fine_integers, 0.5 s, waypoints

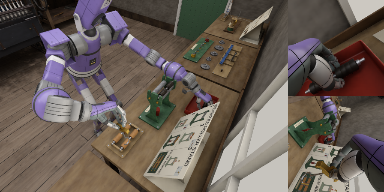R 660 -239 316, 53 22 -82, -18 97 15, 4, tips 15 36 125, 22 54 126, 4 56 126, -12 49 122. L 780 332 26, 27 0 -96, -93 -24 -26, 27, tips 16 -25 125, 21 -68 125, 4 -67 126, -13 -68 122. Base. Camera 955 -413 835, -47 49 -73, 70 72 3
66042,-23883,31598,-1803,25489,2580,440,1539,3566,12503,2182,5374,12578,420,5636,12568,-1250,4908,12198,78048,33230,2585,-23315,18182,-3158,2719,1550,-2543,12470,2090,-6791,12549,448,-6732,12551,-1272,-6848,12201,0,0,0

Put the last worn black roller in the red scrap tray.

66025,-23882,31650,-1803,25483,2581,0,1685,4488,12255,1992,4546,12218,429,5469,12511,-1250,4903,12199,76068,32607,10809,-23130,18558,-3401,3183,1550,-2343,12470,2090,-7089,12549,448,-7032,12551,-1272,-7145,12201,0,5,0
